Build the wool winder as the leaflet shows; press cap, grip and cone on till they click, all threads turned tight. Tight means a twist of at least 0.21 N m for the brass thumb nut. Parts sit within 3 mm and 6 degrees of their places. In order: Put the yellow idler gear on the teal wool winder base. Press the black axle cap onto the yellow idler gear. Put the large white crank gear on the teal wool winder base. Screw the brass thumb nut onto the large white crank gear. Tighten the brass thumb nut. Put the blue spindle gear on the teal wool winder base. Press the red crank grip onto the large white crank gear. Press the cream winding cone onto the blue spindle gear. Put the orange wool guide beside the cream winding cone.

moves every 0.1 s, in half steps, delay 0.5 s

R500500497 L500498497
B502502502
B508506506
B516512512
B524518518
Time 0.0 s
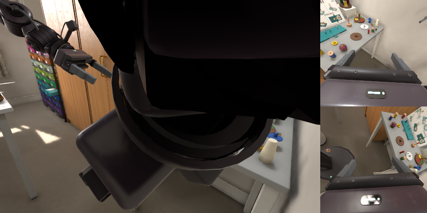C524 R500532298488572568572459556110e443482219 L457530378586549486488492401110e340449371

B530524523
B536529528
B541534532
B545537535
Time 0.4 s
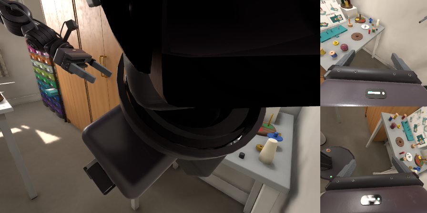C524 R500532300487572568571459557110e444482221 L456530380586549487489493401110e339449372

B548540538
B550541539
B551542540
B551542540
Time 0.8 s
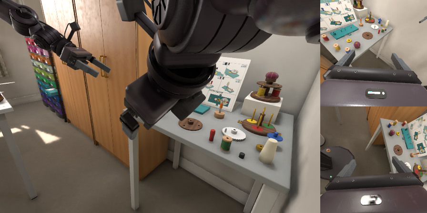C524 R499532325482572567567459563110e449482239 L450530401587549494497492400110e334449382

B550541539
B547538537
B543535534
B539531530
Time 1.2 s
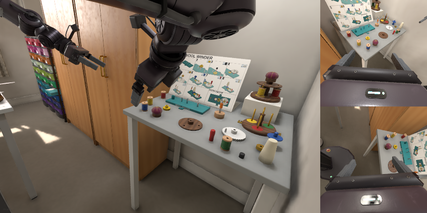C524 R494532362474572564559459570110e454482269 L436530432587549504509492401110e324449398

B533527526
B527522521
B520516516
B513509510
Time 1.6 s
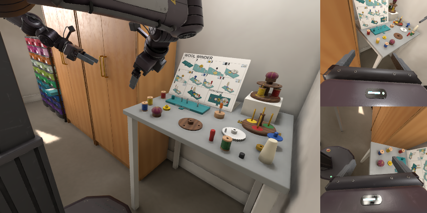C524 R484532402466573560549460577110e456481308 L417530464586549515522492403110e308448417

B506504504
hold
hold
hold
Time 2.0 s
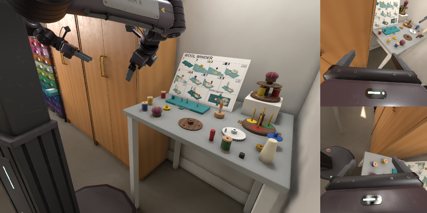C524 R477532420462573557544460580110e455481324 L406530478585549520528492404110e302448423

hold
hold
hold
hold
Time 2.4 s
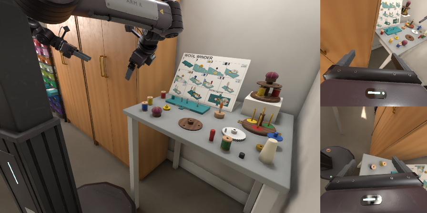C524 R476532423461572557543459581110e455481329 L404530479584549522529492405110e299448425

hold
E499500
E484500
E456500
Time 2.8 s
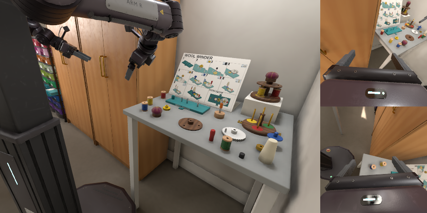C524 R475532424461572557543459581110e455482329 L404530480584549522529492405110e300449425

E422500
E395500
E381500
E386500
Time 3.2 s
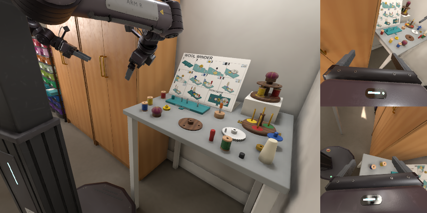C524 R475532423461572557543459581110e455482329 L404530480584549522529492405110e300449425

E407500
E441500
hold
hold
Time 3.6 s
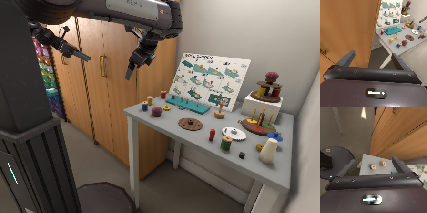C524 R475532424461572557543459581110e455482329 L404530480584549522529492405110e300449425

hold
hold
hold
hold
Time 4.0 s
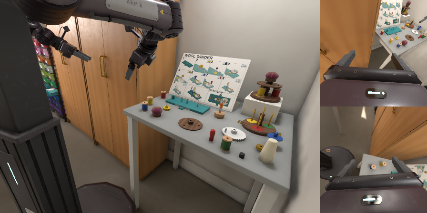C524 R475532424461572557543459581110e455482329 L404530480584549522529492405110e300449425

R501500498517468475500e521492481
R501500498537434448500
R502498496542424440500
R502498496540424439500
R501500498540422439500
R501500498542422440500e518494488
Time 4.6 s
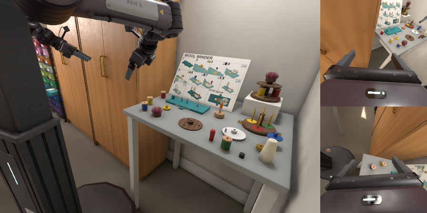C524 R475532424461572557539457581110e457481327 L404530480584549522529492405110e300449425

R502500496542424440500
R502500496540424439500
R501498498540422439500
R501498498542422440500
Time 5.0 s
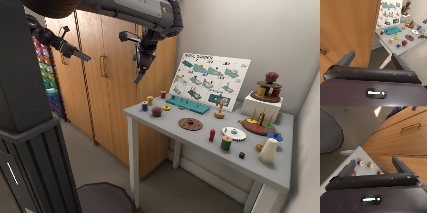C524 R475532424461573557466431564110e463479323 L404530480584549522529492405110e300449425

R501500498542424440500
R501500498542424440500e520488489
R501498498542422440500
R502500496540424439500
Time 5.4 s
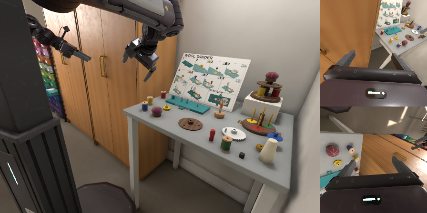C524 R475532424461573557414449507110e468477319 L404530480584549522529492405110e300449425

R502500496540424439500
R501498498542422440500
R501498498542422440500e525488491
R501500498543424438500
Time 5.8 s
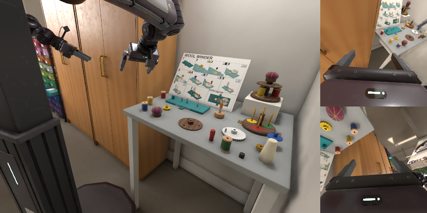C524 R475532424461572557413492451110e472474317 L404530480584549522529492405110e300449425

R501500498542424440500
R500500496540424439500
R500500496542424440500
R503500499539428443460
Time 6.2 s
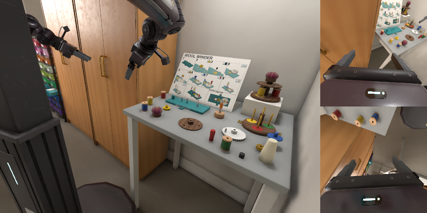C524 R476532424461572557464545418110e479471314 L404530480584549522529492405110e300449425

R513504505523456464460
R527508513510486487460
R551518528503502493500e514526523
R570526540503506488460
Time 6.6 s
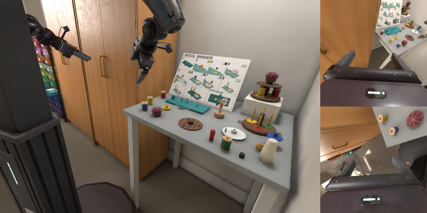C524 R475532424461573557538569438110e486468313 L404530480584549522529492405110e300449425

R577534549503508482460
R574538550503510477466
R560540544500510474500
R544542540500512470500
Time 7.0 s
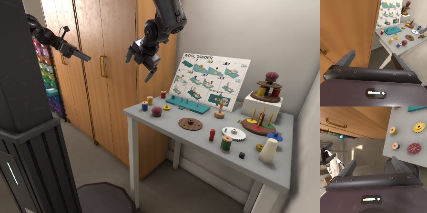C524 R478533425462572558573562470100e493466313 L404530480584549522529492405110e300449425

R530544536501514466500
R525548530503516467500
R525552519502518468500
R527552507499522471500
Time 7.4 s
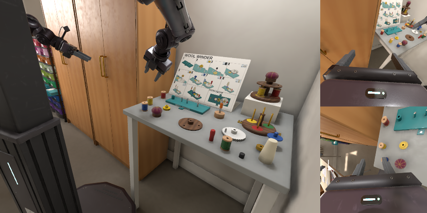C524 R495540436475575561579553467043e497474321 L404530480584549522529492405110e300449425

R532554490492524473500e463522517
R535554478489522474500e467522521
R531550476487520479500e479520524
R525544480487518484500e499518528
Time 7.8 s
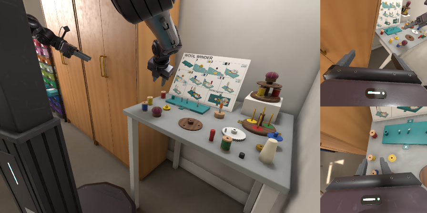C524 R503551445499578562585533460037e492480326 L404530480584549522529492405110e300449425

R518532488489512489500e513514525
R511520494492506492500e514510519
R506508496e509504510
R502502496
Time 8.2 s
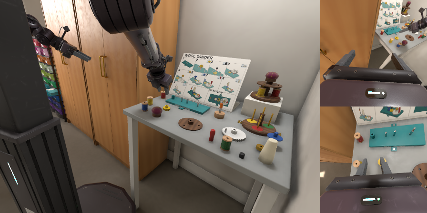C524 R510563444526578557583513445037e485485330 L404530480584549522529492405110e300449425

hold
hold
hold
hold
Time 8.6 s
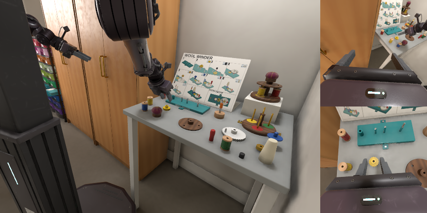C524 R514571442538580547578500437037e486488335 L404530480584549522529492405110e300449425

hold
R503498497
hold
hold
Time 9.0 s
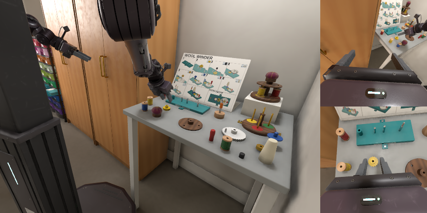C524 R514571441538580547578500437037e486488335 L404530480584549522529492405110e300449425

hold
R499514502
R499528508
R502536510
R507538509
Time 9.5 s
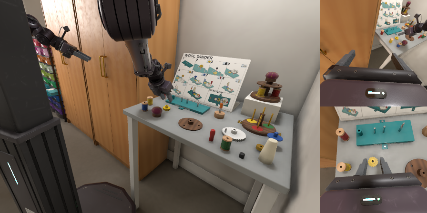C524 R514571441538580547578500437037e487488335 L404530480584549522529492405110e300449425

R508528508
R506518502
hold
hold
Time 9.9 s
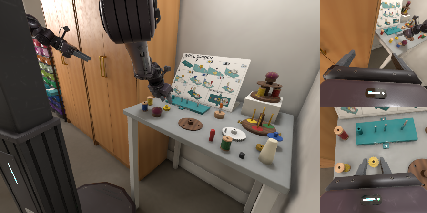C524 R514575443538580547578500437037e486489337 L404530480584549522529492405110e300449425

R499498497500502500462
R501500498
hold
hold
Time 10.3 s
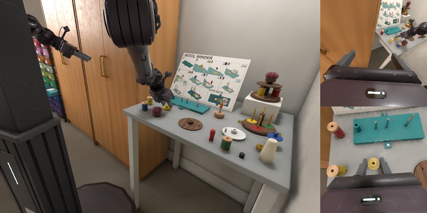C524 R516581444538580547578500437037e486491342 L404530480584549522529492405110e300449425

hold
hold
hold
hold
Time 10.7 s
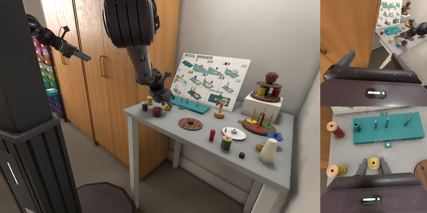C524 R515581444539580546577500436031e486492342 L404530480584549522529492405110e300449425

R501486498
R503472499
R516466509500498500500
R535466521e511500505
R557466534502498501500e517504516
R574466541502498501500e528506527
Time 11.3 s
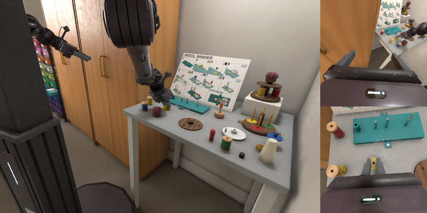C524 R515581444539580546577500436016e486492342 L404530480584549522529492405110e300449425

R585466541500498500500e531506530
R582468536
R573478528
R558494522500504500500
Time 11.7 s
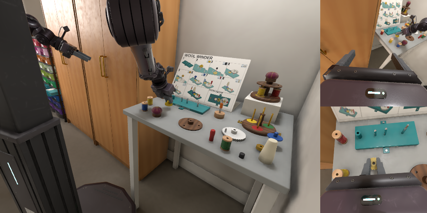C524 R521573448538580547578500437016e489491342 L404530480584549522529492405110e300449425

R535506515
R513512505
R503508499
hold
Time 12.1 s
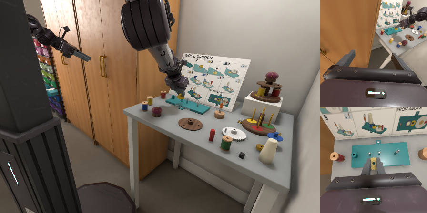C524 R539566457538580547578500438016e496492349 L404530480584549522529492405110e300449425

hold
hold
hold
hold
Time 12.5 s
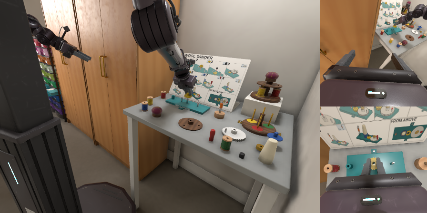C524 R545568460538580546577500437016e498493353 L404530480584549522529492405110e300448425

hold
R501506498
R501512498
R499514497
R500512496
R500510496
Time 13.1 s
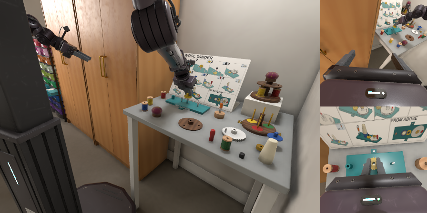C524 R545568460539580547577500437016e498493353 L404530480584549522529492405110e300448425

hold
hold
R501498498
hold
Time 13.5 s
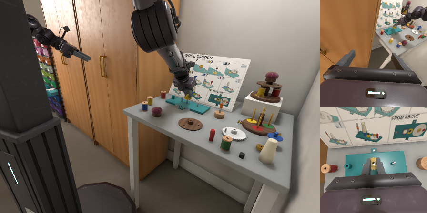C524 R545570460538580547577500437016e498493354 L404530480584549522529492405110e300448425

hold
R501506498
R501514498e494504510
R501522498e492506514
R501524498
R501520498
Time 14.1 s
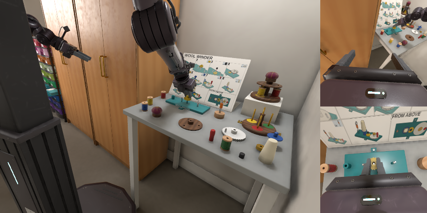C524 R545571460538580547577500437016e498493354 L404530480584549522529492405110e300448425

R499514497500500500514
hold
hold
hold
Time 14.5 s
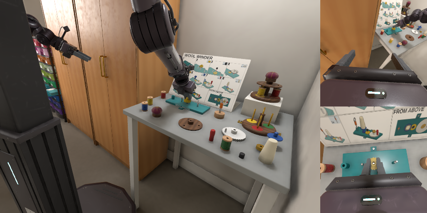C524 R545575460538580546577500437016e497494356 L404530480584549522529492405110e300448425

R501500498
hold
hold
hold
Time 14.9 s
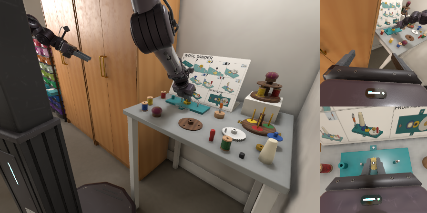C524 R545577460539579547577500436017e497494357 L404530480584549522529492405110e300448425

R498486495
R495474491500502500500
R498468484499510502500
R501468477499518502504
R504472465499524502500
R509474452499528502500e479498476
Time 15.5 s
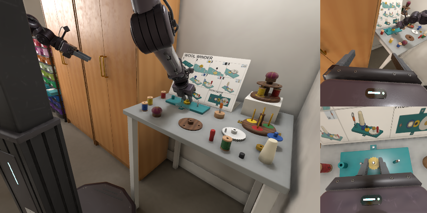C524 R545577459539580546577500436030e497494356 L404530480584549522529492405110e300449425

R517480438499532502500e477496473
R522486427499534502500e480494470
R525490417499536502500e483492469
R528492412497536501500e483492469
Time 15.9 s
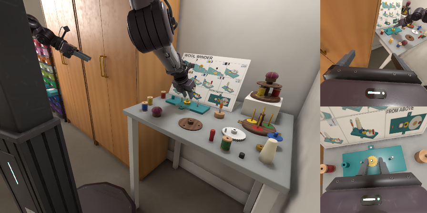C524 R545571456542580542571500429030e496493353 L404530480584549522529492405110e300448425

R530494411497536501500e482492471
R529494408500536500500e479490472
R528496406500536500500e478490474
R529496408499534502500e477492477
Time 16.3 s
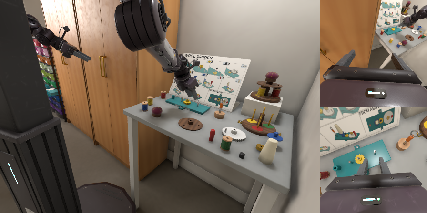C524 R549566439551582528548501412034e490492344 L404530480584549522529492405110e300449425

R528496406499534502500e478492480
R529496404499536502500e476492484
R527498403499536502500e475494487
R526498405499536502500e476496490
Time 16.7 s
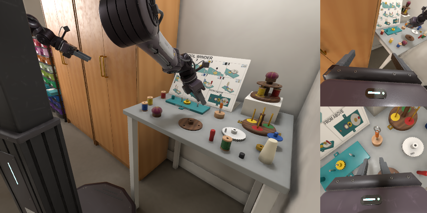C524 R555565421555582515525500403034e486490339 L404530480584549522529492405110e300449425

R525500402499536502500e476498495
R525502402499536502500e476500501
R523504401501534503500e476502505
R521506403501534503500e479506509
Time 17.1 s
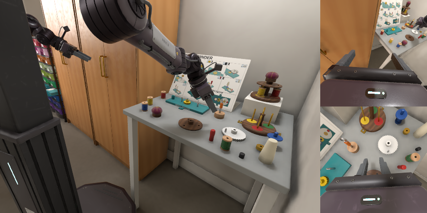C524 R561564400556583499498500400034e481488334 L404530480584549522529492405110e300449425

R519512406501536503500
R520518415501536503500
R517526433501530503500
R512532451501526503500
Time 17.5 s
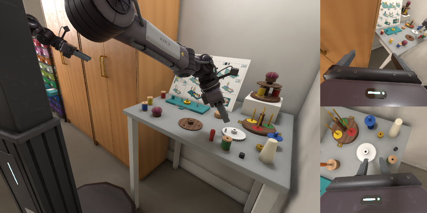C524 R568565376551584483468500405034e473488334 L404530480584549522529492405110e300449425

R508526471500518500500
R506518485500510500500
R502510494
hold
